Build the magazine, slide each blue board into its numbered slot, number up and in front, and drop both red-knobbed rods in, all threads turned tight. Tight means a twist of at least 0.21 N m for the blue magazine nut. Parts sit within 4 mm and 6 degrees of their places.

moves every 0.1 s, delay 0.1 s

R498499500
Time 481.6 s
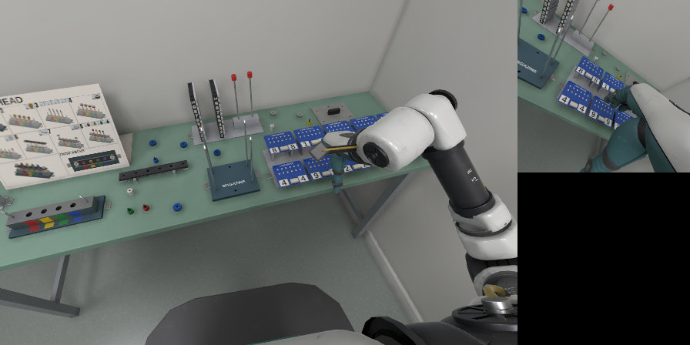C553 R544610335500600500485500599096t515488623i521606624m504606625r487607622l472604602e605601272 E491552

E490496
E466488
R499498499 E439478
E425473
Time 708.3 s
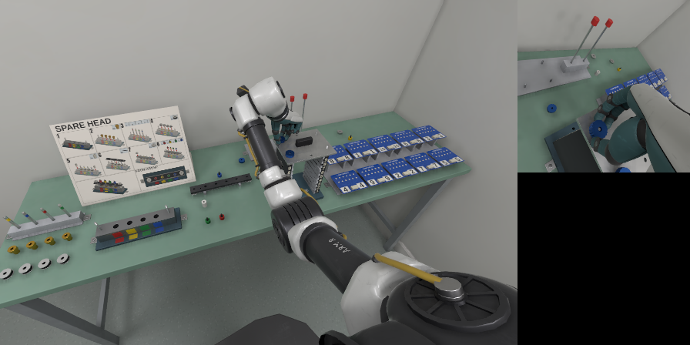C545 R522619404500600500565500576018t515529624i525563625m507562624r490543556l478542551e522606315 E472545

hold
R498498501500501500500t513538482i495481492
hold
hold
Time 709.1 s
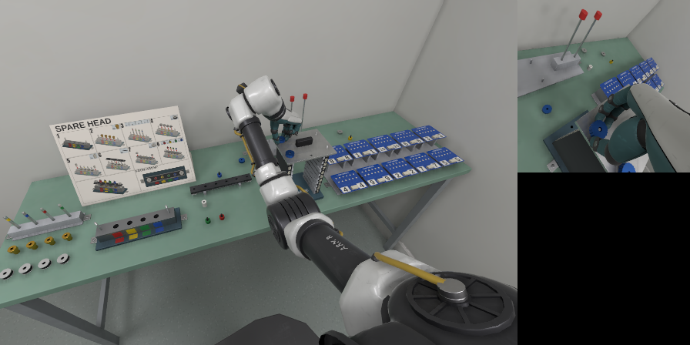C545 R522619404500600500574500568019t516529624i524564625m507561624r490543556l478542551e520604316 E472545

R499498501500508500500
hold
hold
R499498501501505500500
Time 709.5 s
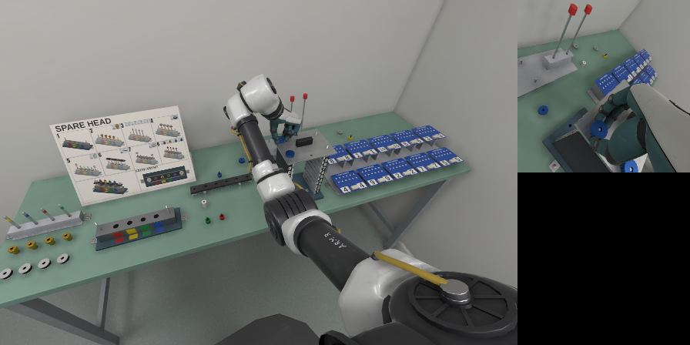C545 R522619404500600499578500563019t516529624i524564625m507561624r490543556l478542551e520603317 E472545

R499498501501509500500
R499498501501511500500
R499498501500510500500t512538482i497481493m499487495
R498498502500507500500
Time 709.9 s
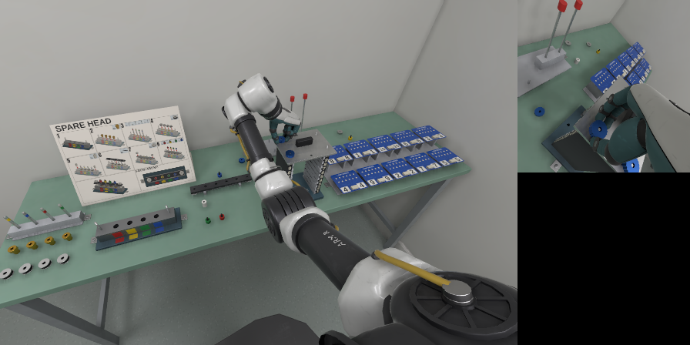C545 R522619404500600500585500553019t516529624i523564625m507561624r490543556l478542551e518600318 E472545

hold
hold
R499498502501504501500
R499498502501508500500
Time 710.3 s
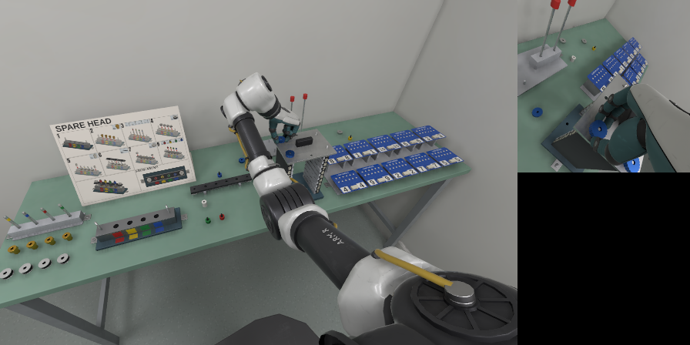C545 R522619404500600500587500550019t515529624i523564625m506561625r490543556l478542551e517599319 E472545

R499498502501510500500
R499498502500509500500
R499498502500506500500
hold
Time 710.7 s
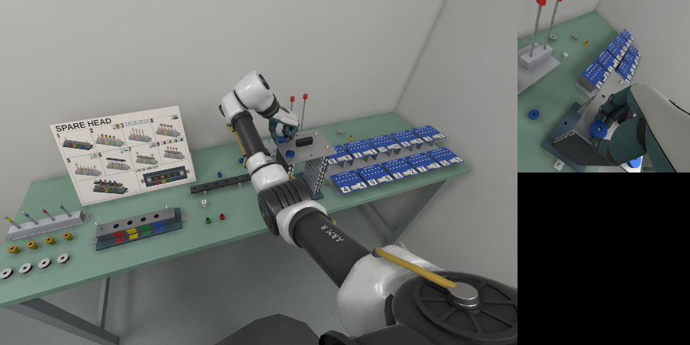C545 R522619404500600499591500541019t514529624i524564625m506562625r490543556l478542551e516597320 E472545

hold
Rt512529488i497485494m499490495
Rt504510498i499495499m500496499
Rt500499500i500501500m500501500
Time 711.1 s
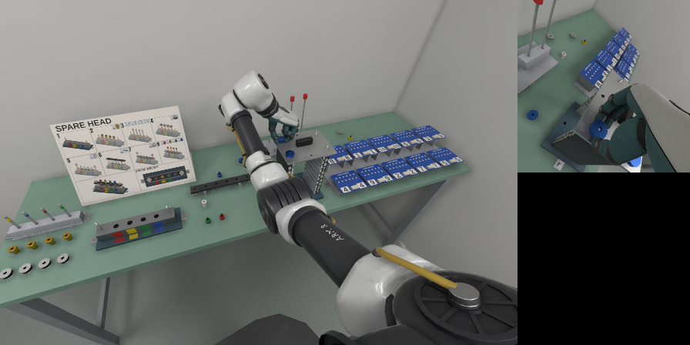C545 R522619404500600500592500540020t513529624i523564625m506562625r490543556l478542551e516596320 E472545

Rt500497500i501503500m500503500
R499498500t501496499i500506500m500505500
Rt503489499i500513500m500513499r500500503l501498502
Ri500508501m500513500r500499504l500499503
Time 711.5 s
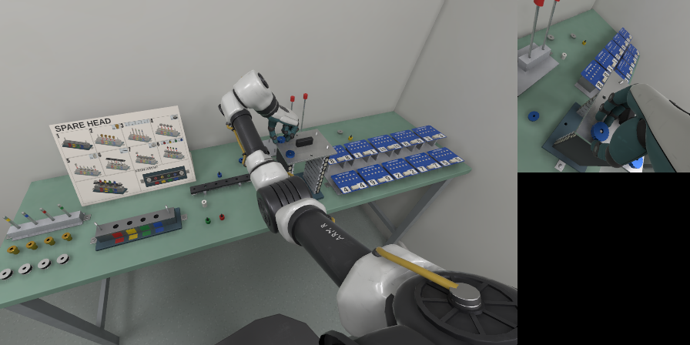C546 R522619404500600500592500540032t513523624i523570625m506568625r490543556l478541551e516596319 E472545

Rt502494500i500505500m500508500r500498507l501498506
R500497497t501500501m500501501r500499504l500499505
R500492498t500502501r500501504l500500503
R500486499r500500502l500500502
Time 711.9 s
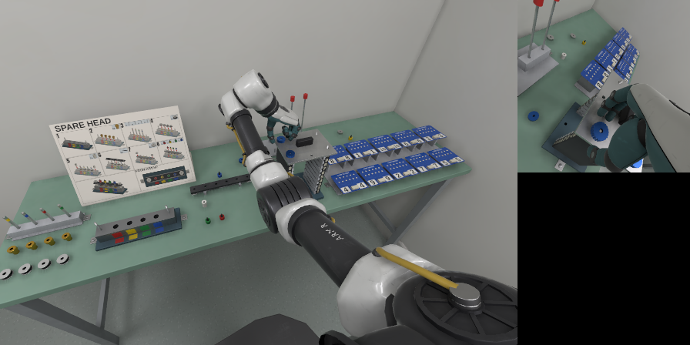C546 R522618404500600500592500540043t515517624i524575625m506576625r490541563l478540557e516596320 E472545

R500479499r500500502l500500502
R499475499500499500500
R498478498500494500500r500499501
R496484498500489500500r500499501
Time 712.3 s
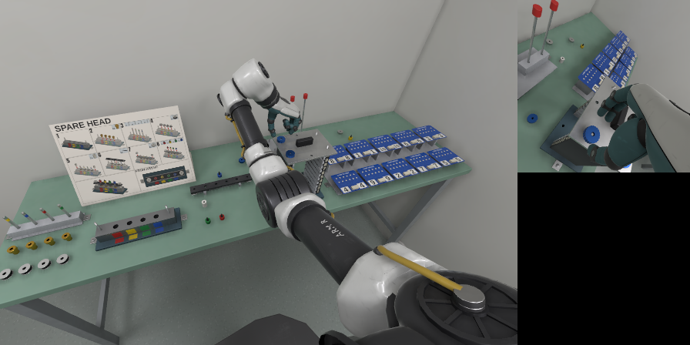C546 R521610404500600500591500542042t515518625i524575625m506575626r490541565l478540559e515593321 E472545

R494490498500484500500
R492491498501481500500
R490494497500480500500
R489494497500480500500
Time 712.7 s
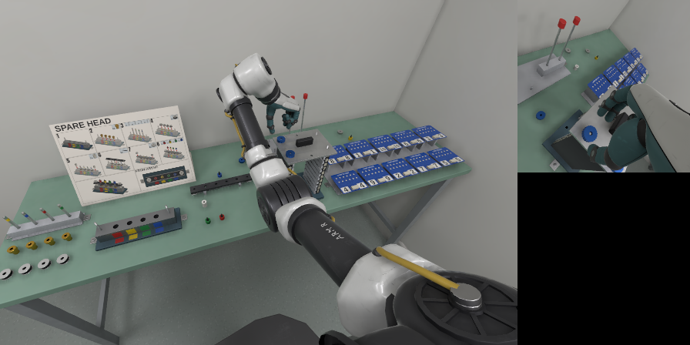C546 R519607404500600500578500563042t515518625i524575625m506575626r490540566l478540559e516597319 E472545

R489495497500483500500
R490496497501487500500
R494497497500493500500
R498498498
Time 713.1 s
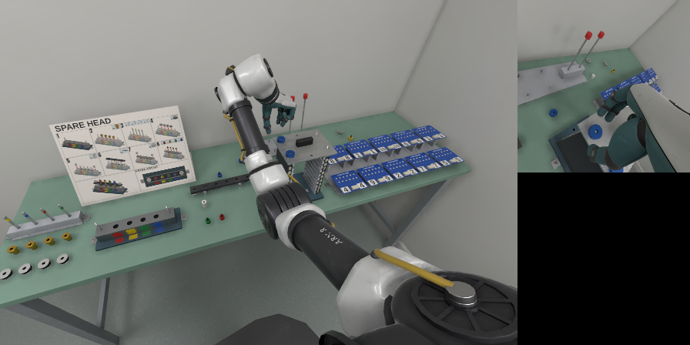C546 R515606403500600500565500576042t515518625i524575625m506575626r490540566l478540559e516599318 E472545

hold
hold
hold
B502499501
B509496503
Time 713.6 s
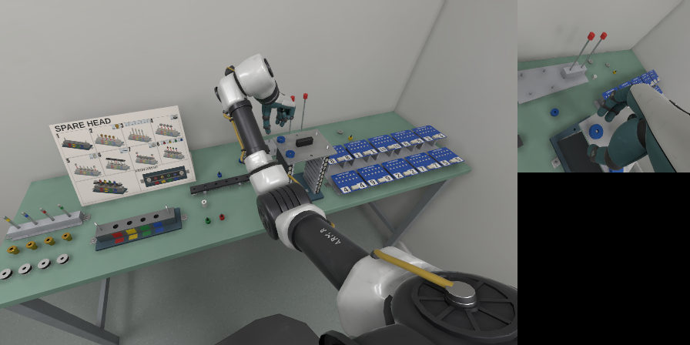C546 R515606403500600500565500576042t515518625i524575625m506575626r490540566l478540559e516599318 E472545

B518491506
B528487509
B535483512
B540481513
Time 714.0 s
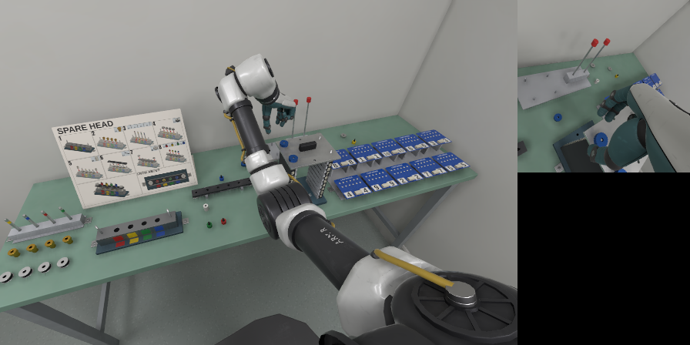C545 R515606404500600500565500576042t515518625i523575625m506575626r490540566l478540559e516599322 E472545

B542480514
B542480514
B539482513
B534484511
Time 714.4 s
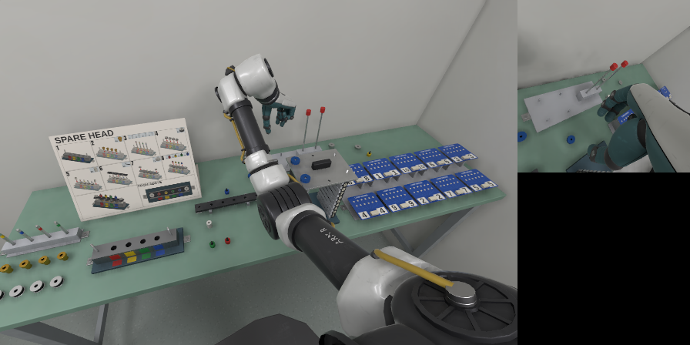C546 R515606403500600500565500576042t515518625i523575625m506575626r490540566l478540559e515599319 E472545

B527487509
B518491507
hold
hold
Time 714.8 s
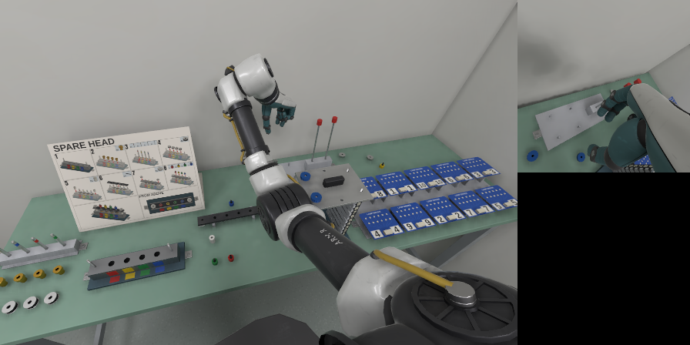C546 R515607402500600499565500576042t515518625i524575625m506575626r490540566l478540559e516599315 E472545

hold
hold
hold
hold
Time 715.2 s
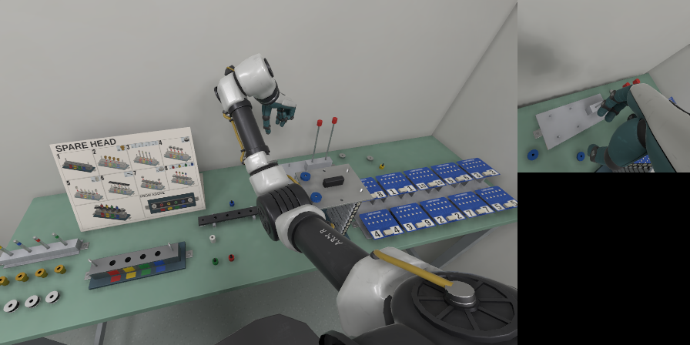C545 R515606403500600500565500576042t515518625i524575625m506575626r490540566l478540559e516599319 E472545

hold
hold
hold
hold
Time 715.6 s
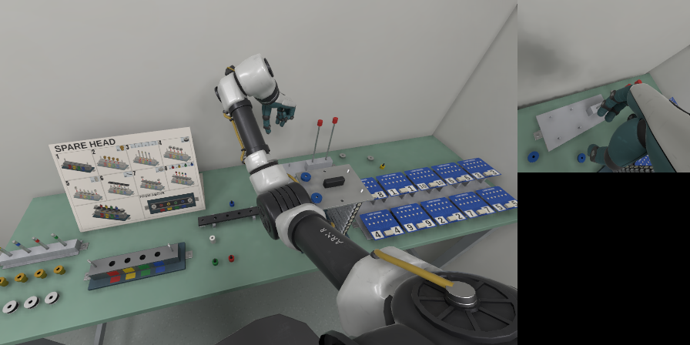C546 R515606403500600500565500576042t515518625i524575625m506575626r490540566l478540559e516599317 E472545

hold
R498504499500498500500
R497510499500494500500
R494522498500489500500
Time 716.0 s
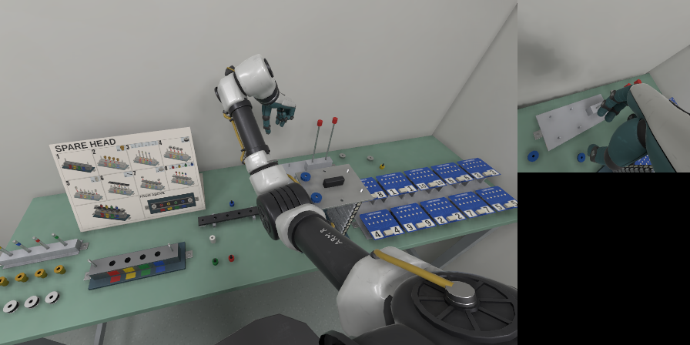C546 R515607403500600500563500577042t515518625i524575625m506575626r490540566l478540559e517600317 E472545

R492532497500485500500
R489541496500482500500
R488546497501480500500
R487549497501479501500
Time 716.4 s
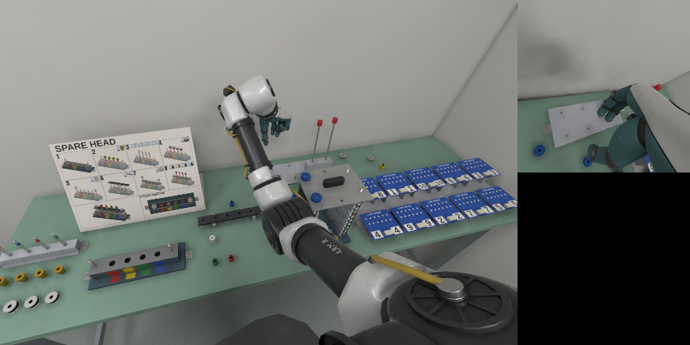C546 R512621403500600499545500589042t515518625i524575625m506575626r490540566l478540559e520609310 E472545

R487552497500479501500
R487551497500480500500
R488550497501480500500
R489547497501480500500
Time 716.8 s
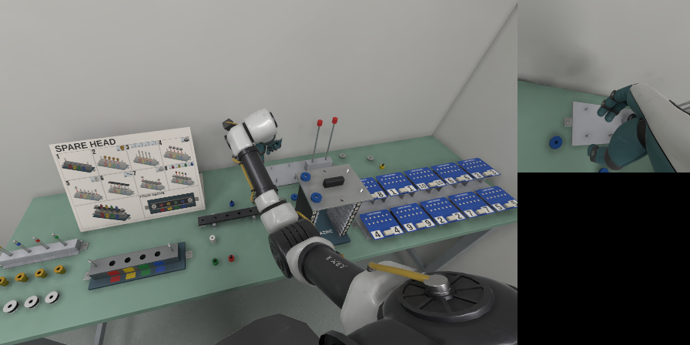C546 R507642402501600499519501598042t515518625i524575625m506575626r490540566l478540559e524617303 E472545

R490544498501479501500
R492539498500480501500
R494533498500481500500
R496524498501485500500
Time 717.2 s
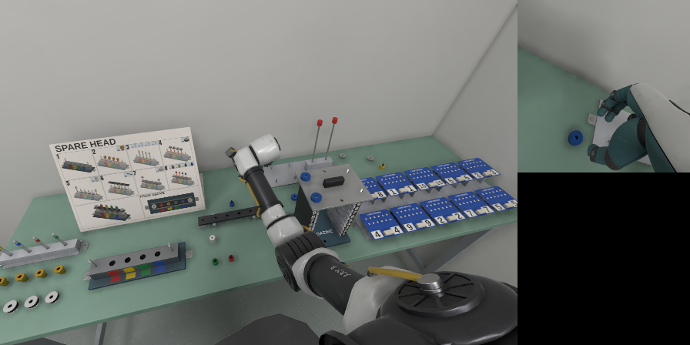C546 R503660402500600499490501600042t515518625i524575625m506575626r490540566l478540559e527620301 E472545

R497514498501489500500
R498506498
hold
hold
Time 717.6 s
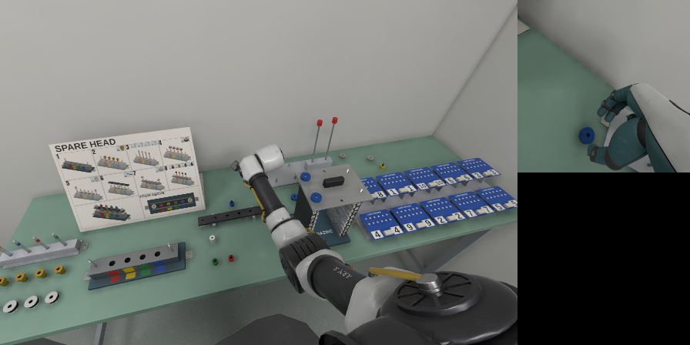C546 R502666401500600500477500597042t515518625i523575625m506575626r490540566l478540559e528620301 E472545

R500498499
hold
R500501499
R500506499
R500513499
R500518499500499501500
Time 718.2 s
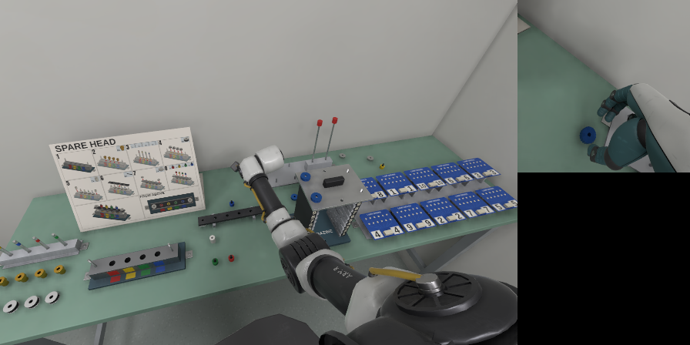C546 R502668402500600500478500597042t515518625i523575625m506575626r490540566l478540559e528620301 E472545

R500519498
R500516498
R500510498
R500504499
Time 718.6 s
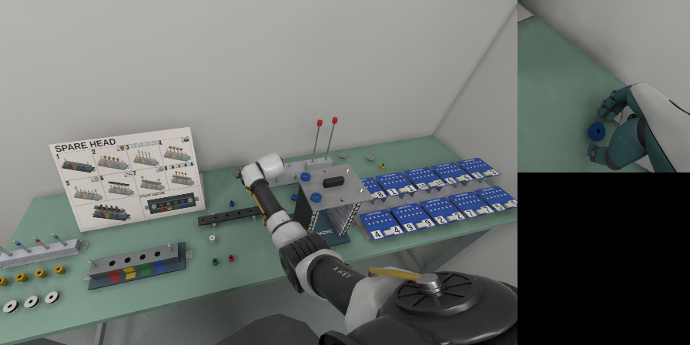C546 R502676401499600500477500597042t515518625i523575625m506575626r490540566l478540559e528620301 E472545

hold
hold
Rt500505500i500496500m500495500
hold
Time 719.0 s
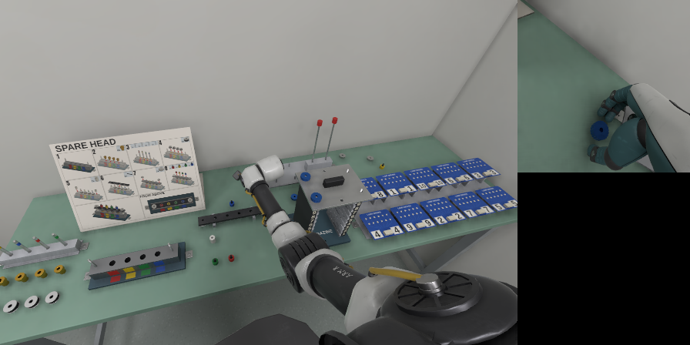C546 R502676402499600500477500597041t515518625i523575625m506574625r490540566l478540559e528620301 E472545

Rt500505500i500496500m500495500
Rt500505500i500496500m500495500
Rt500505500i500496500m500495500
Rt500505500m500495500
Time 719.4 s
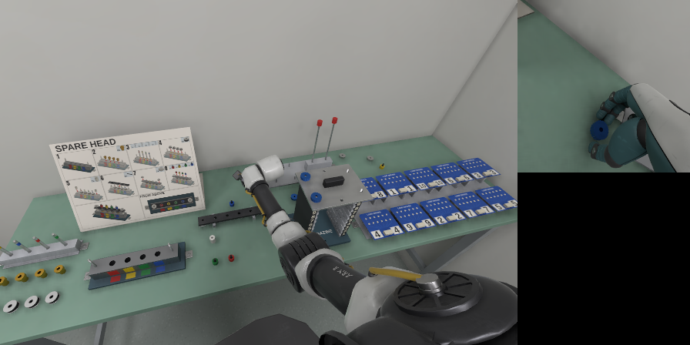C545 R502676402499600500477500597030t515523625i523569625m506567625r490540566l478540559e528620301 E472545

Rt500506500i500496501m500495500
Rt500506500i500496501m500495500
Rt500507500i500495500m500495500
Rt500502499i500493499m500500499
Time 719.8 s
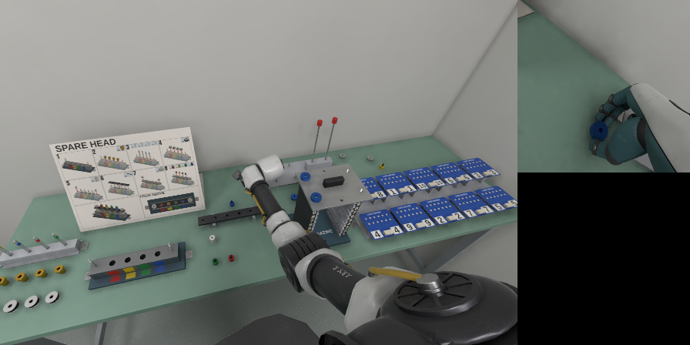C545 R502676402499600500477500597023t515526625i524565626m506563626r490540566l478540559e528620301 E472545

Ri500495499m500500499
Rt500510497i500497499m500496498
Rt501516496i499495498m500493498r500500497l501500498
Rt502520495i499493498m500492497
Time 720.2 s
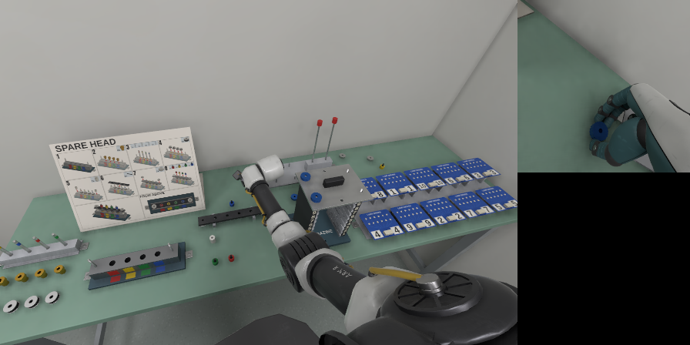C546 R502676402499600500477500597021t515526624i524563625m506562625r490540565l478540559e528620301 E472545

R499498498r500500497l501501497
R499493499m499492497r500500497
R499486499l500500498
R500472499r500500497l500500498
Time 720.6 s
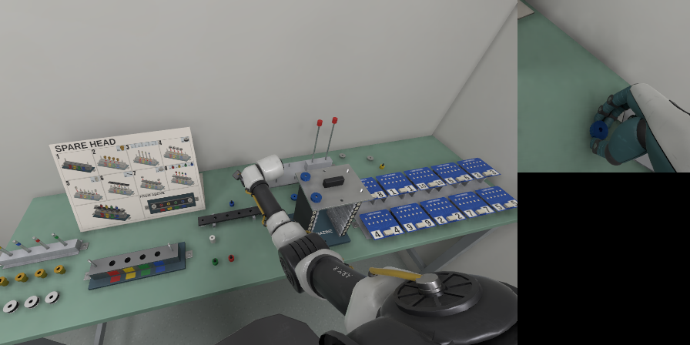C546 R502674401499600500477500597020t515528624i524564626m506562625r490540561l479540556e528620301 E472545

R500461499500498500500
R499451501500492500500t501517496i498491497m500491497r500501497l500501498
R499447502500485500500
R501445503500481500500
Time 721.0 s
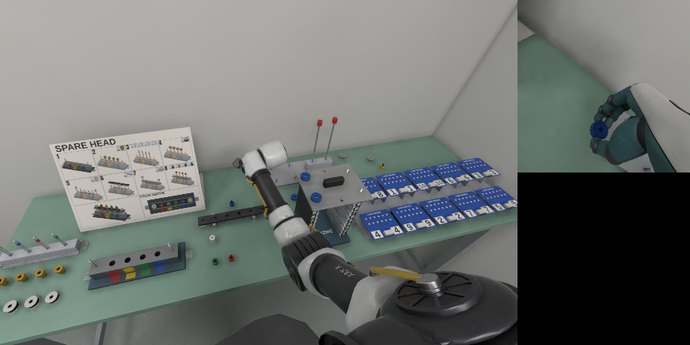C546 R502657402499600500467500594020t515527625i524563626m506562626r490541558l478541553e531619303 E472545

R504447503500480500500t502517495r499501498l500501498
R508450503500480500500
R510453502500480500500
R513457501500480500500r500501499l500500499
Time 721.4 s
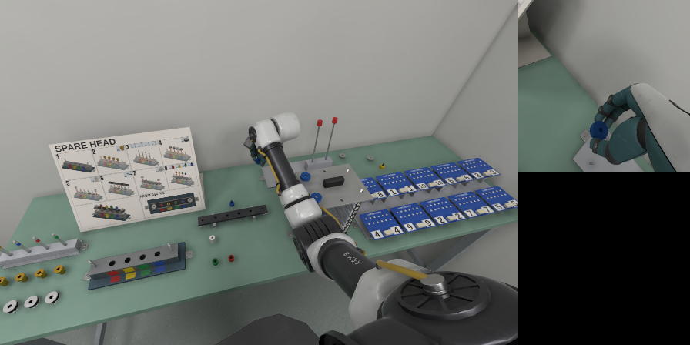C546 R505638404500600500443500582020t515527625i524563625m506562626r490542556l478542552e537613311 E472545

R515459501500480500500
R516464501500481500500
R516467501500481500500
R516471501499480500500
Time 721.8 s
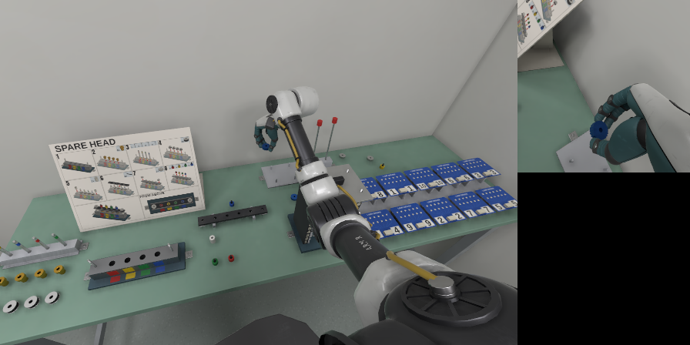C546 R511624404500600500423500564020t515527625i524563625m506562626r490542556l478542551e544605318 E472545

R515473500499480500500
R514474500500480500500
R513475500500481501500
R513476500500480500500
